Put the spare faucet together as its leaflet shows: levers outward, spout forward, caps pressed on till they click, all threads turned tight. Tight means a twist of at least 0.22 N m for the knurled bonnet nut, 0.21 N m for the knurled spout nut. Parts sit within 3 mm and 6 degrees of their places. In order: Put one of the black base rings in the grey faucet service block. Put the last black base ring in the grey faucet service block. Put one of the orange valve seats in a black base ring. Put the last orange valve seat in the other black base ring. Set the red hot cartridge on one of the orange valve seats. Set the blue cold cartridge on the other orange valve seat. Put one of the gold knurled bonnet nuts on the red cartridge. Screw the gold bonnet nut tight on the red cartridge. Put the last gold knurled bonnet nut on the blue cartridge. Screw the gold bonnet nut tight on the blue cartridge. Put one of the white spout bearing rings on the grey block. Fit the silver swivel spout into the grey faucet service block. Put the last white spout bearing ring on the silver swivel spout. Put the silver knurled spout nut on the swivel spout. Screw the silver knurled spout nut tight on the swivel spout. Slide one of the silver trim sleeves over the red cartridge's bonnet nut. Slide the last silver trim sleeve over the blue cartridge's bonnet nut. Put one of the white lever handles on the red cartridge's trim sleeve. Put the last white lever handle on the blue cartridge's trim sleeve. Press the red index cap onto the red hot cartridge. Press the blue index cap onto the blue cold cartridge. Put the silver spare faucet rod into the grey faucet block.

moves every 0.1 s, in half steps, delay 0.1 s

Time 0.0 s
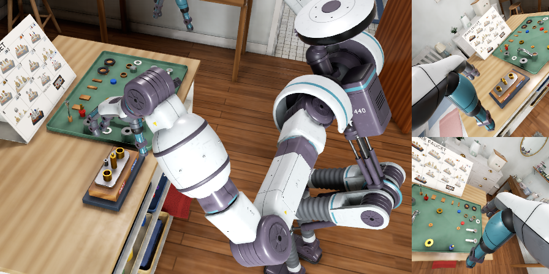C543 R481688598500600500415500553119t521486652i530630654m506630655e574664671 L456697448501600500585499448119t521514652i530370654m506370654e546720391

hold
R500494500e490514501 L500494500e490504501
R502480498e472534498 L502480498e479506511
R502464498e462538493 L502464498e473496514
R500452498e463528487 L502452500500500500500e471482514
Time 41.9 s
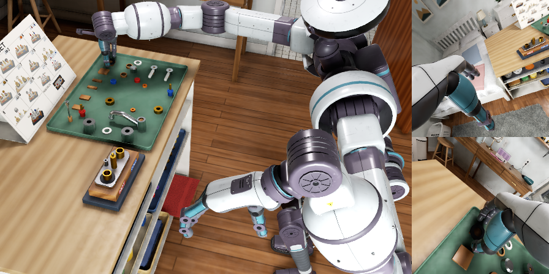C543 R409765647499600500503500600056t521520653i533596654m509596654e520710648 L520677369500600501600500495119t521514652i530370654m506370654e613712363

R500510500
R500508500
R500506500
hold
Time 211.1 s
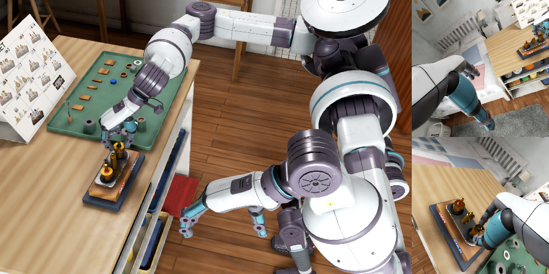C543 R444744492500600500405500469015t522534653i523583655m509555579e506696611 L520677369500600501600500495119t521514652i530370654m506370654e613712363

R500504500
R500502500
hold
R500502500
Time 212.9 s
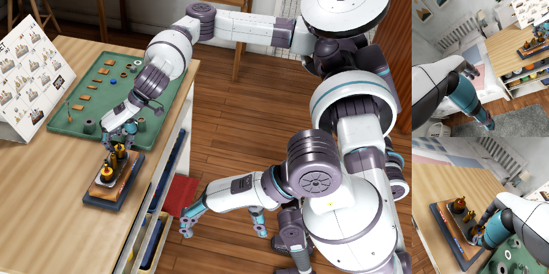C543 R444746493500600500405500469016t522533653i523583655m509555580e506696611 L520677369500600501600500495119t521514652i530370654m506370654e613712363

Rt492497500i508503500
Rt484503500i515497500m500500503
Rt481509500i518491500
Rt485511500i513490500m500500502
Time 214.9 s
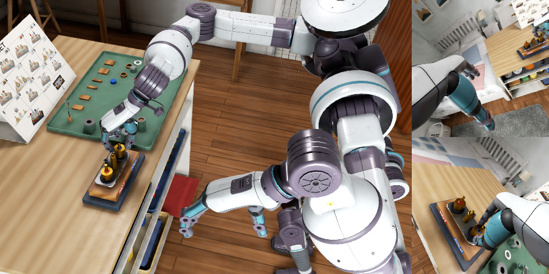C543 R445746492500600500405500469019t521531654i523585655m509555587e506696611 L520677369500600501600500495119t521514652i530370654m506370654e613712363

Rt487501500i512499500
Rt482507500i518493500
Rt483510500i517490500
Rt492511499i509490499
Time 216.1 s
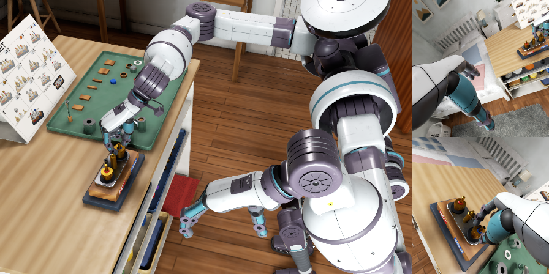C543 R445746492500600500405500469007t507539654i536577655m509555587e506696611 L520677369500600501600500495119t521514652i530370654m506370654e613712363

Rt515507498i491493497
Rt515509497i492492497
Rt513511497i494490497
Rt506499499i496501499
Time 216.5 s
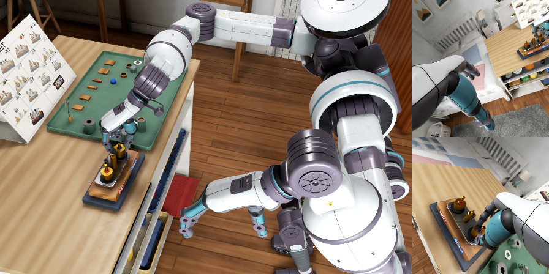C543 R444746492500600500405500469014t519534654i525581655m509555587e506696611 L520677369500600501600500495119t521514652i530370654m506370654e613712363

Rt503497500i498503500
Rt500495500i499505500
Rt497497500i502503500
Rt490500500i509501500
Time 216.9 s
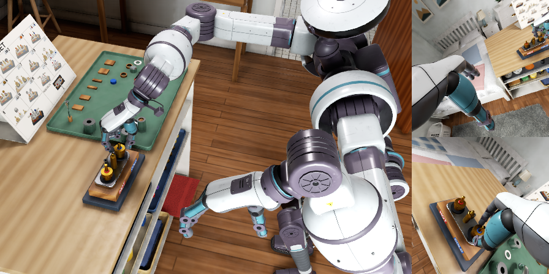C543 R444746493500600500405500469021t521530654i524586655m509555587e506696611 L520677369500600501600500495119t521514652i530370654m506370654e613712363

Rt483505500i516495500
Rt482510500i518491500
Rt488511500i512490500
Rt498511500i503490499
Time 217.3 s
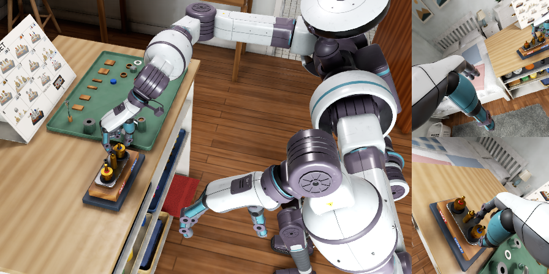C543 R444746493500600500405500469010t501537654i543578655m509555587e506696611 L520677369500600501600500495119t521514652i530370654m506370654e613712363

Rt507512499i495488497
Rt510512499i493488497
Rt511507500i494492498
Ri494493498
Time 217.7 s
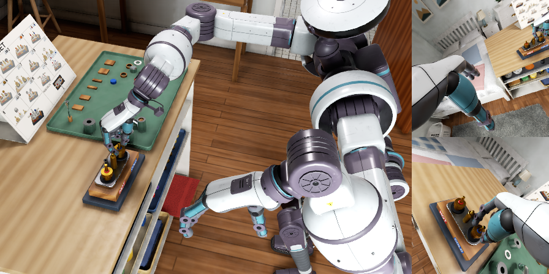C543 R444746493500600500405500469001t503542654i541573655m509555587e506696611 L520677369500600501600500495119t521514652i530370654m506370654e613712363

Rt511505499i493494497
Rt513506499i492494497
Rt514506498i491494497
Rt515508498i491493497
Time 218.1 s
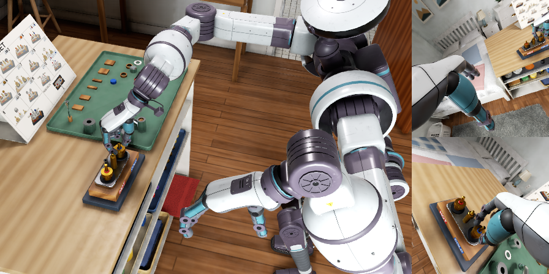C543 R444746492500600500405500469009t508537654i534578655m509555587e506696611 L520677369500600501600500495119t521514652i530370654m506370654e613712363

Rt515509497i492492496
Rt513511497i493490497
Rt511512497i496489497
Rt504499500i497501500
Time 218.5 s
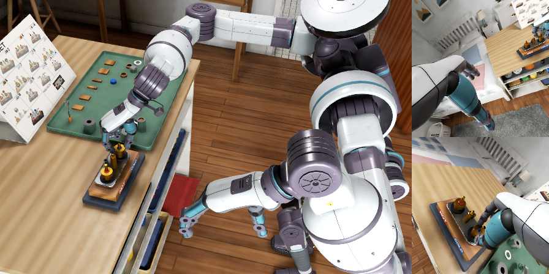C543 R444746492500600500405500469015t520533654i524582655m509555587e506696611 L520677369500600501600500495119t521514652i530370654m506370654e613712363

Rt501496500i499504500
R500502500t499495499i500504499
Rt494498499i507502499
Rt486503500i514498500
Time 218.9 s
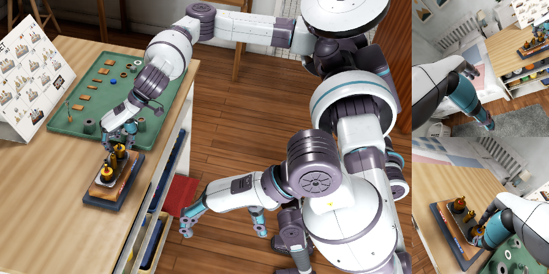C543 R444746493500600500405500469021t520529653i524586654m509555587e506697611 L520677369500600501600500495119t521514652i530370654m506370654e613712363

Rt481508500i518493500
Rt484510500i515490500
Rt493511500i506490500
Rt504512500i498489499
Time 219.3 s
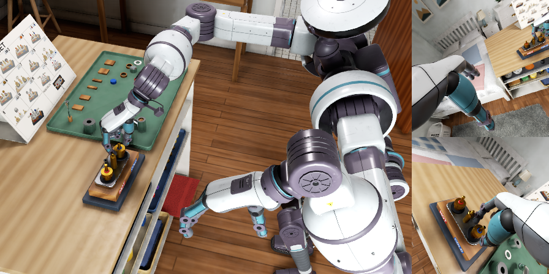C543 R444746493500600500405500469007t500538654i544577654m509555587e506697611 L520677369500600501600500495119t521514652i530370654m506370654e613712363

Rt510513499i493488497
Rt511508500
Rt511507500i494492498
Rt511506499i493493497
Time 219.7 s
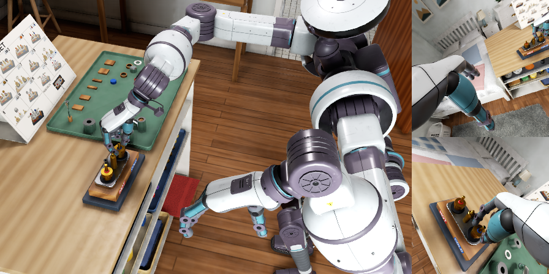C543 R444746493500600500405500469002t504542654i541574655m509555587e506697611 L520677369500600501600500495119t521514652i530370654m506370654e613712363

Rt512506499i492494497
Rt514506498i492494496
Rt515507498i492493497
Rt515508498i492492497
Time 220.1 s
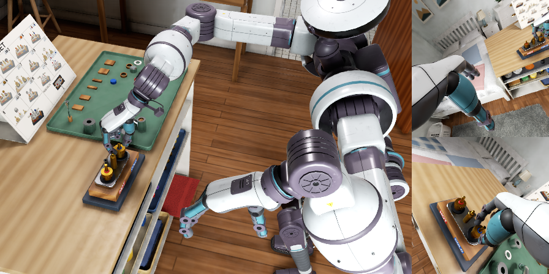C543 R444746492500600500405500469010t510536654i533579655m509555587e506697611 L520677369500600501600500495119t521514652i530370654m506370654e613712363

Rt514510497i492491497
Rt512512497i494490497
Rt505500500i495501500
Rt502497500i498504500
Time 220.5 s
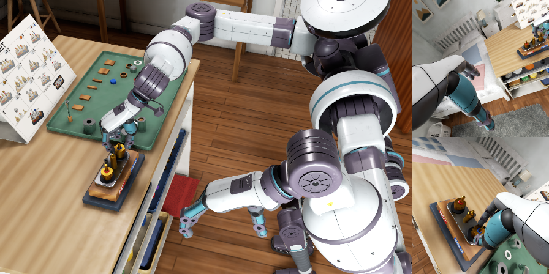C543 R444746492500600500405500469015t521533654i524582655m509555587e506697611 L520677369500600501600500495119t521514652i530370654m506370654e613712363

Rt500496500i499505500
Rt497497499i504503499
Rt489500500i511499500
Rt482506500i517494500
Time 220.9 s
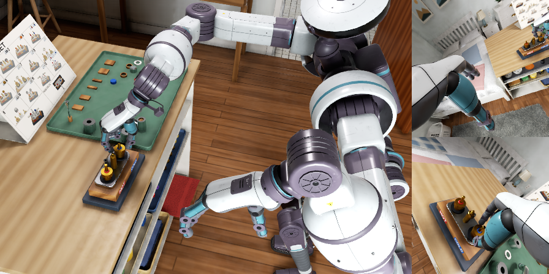C543 R444746493500600500405500469021t518530654i527586654m509555587e506697611 L520677369500600501600500495119t521514652i530370654m506370654e613712363

Rt481510500i517490500
Rt489511499i510490499
Rt500512500i501490499
Rt508512500i494489498
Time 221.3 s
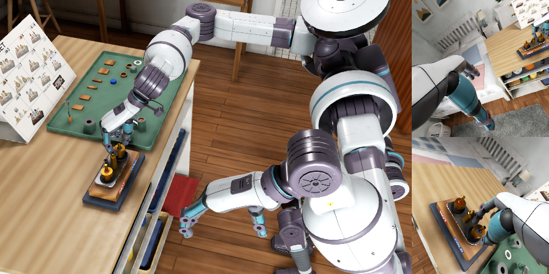C543 R444746493500600500405500469004t501541653i543575654m509555587e506697611 L520677369500600501600500495119t521514652i530370654m506370654e613712363

Rt510512499i493489497
Rt511507500i494492498
Ri494493497
Rt512505499i493493497
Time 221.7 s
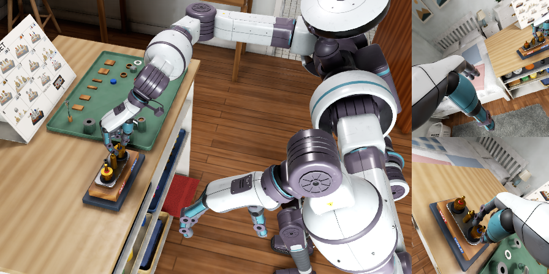C543 R444746493500600500405500469003t504541654i539574655m509555587e506697611 L520677369500600501600500495119t521514652i530370654m506370654e613712363

Rt514505499i493494497
Rt515506498i492493497
Rt515508498i491493497
Rt515509497i492492497
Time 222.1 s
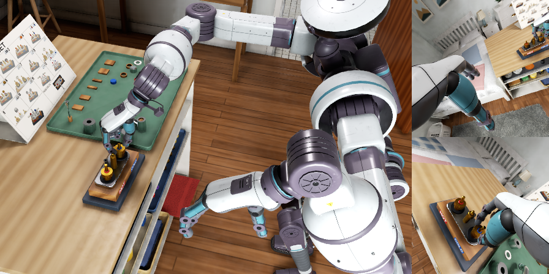C543 R444746492500600500405500469012t512535654i532580655m509555587e506697611 L520677369500600501600500495119t521514652i530370654m506370654e613712363

Rt513511497i493490497
Rt510512497i496489497
Rt503498500i497502500
Rt501496500i499505500
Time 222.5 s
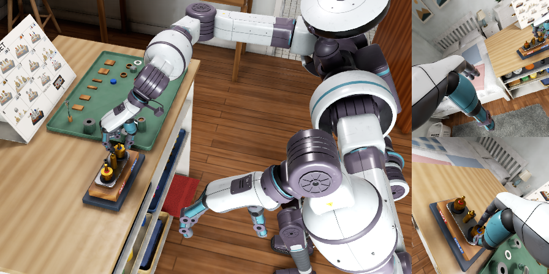C543 R444746493500600500405500469015t521533654i523582655m509555587e506697611 L520677369500600501600500495119t521514652i530370654m506370654e613712363

Rt498496500i501504500
Rt492499499i508502499
Rt484504500i515496500
Rt481509500i518492500
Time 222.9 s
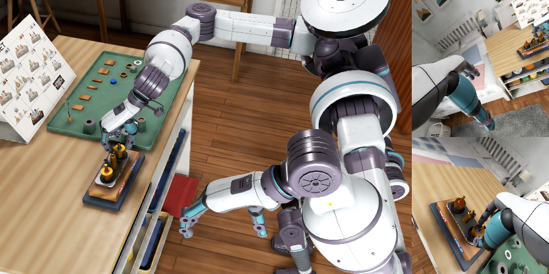C543 R444746493500600500405500469019t514531653i531585655m509555587e506697611 L520677369500600501600500495119t521514652i530370654m506370654e613712363

Rt486510500i513490500
Rt496511499i504490499
Rt506512499i497489498
Rt510512499i493488497
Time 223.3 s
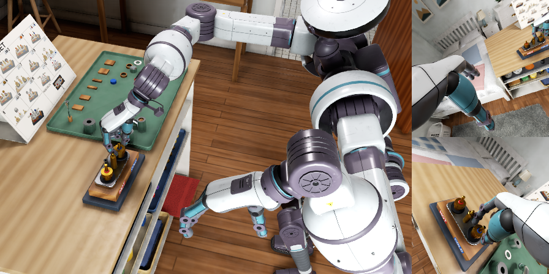C543 R444746493500600500405500469002t502542653i542574654m509555587e506697611 L520677369500600501600500495119t521514652i530370654m506370654e613712363

Rt511507500i494491498
Rt511506500i494492497
Rt512506500i494493497
Rt513506499i493494497
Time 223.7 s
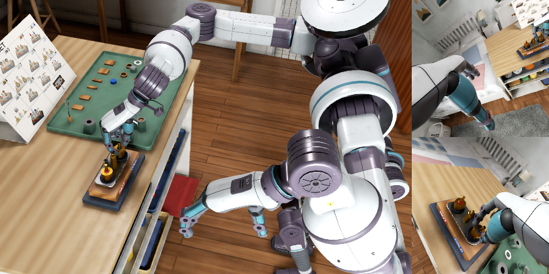C543 R444746492500600500405500469004t505540654i539575655m509555587e506697611 L520677369500600501600500495119t521514652i530370654m506370654e613712363

Rt514506498i492494497
Rt515507498i491493497
Rt514509497i491492496
Rt513510497i492491497
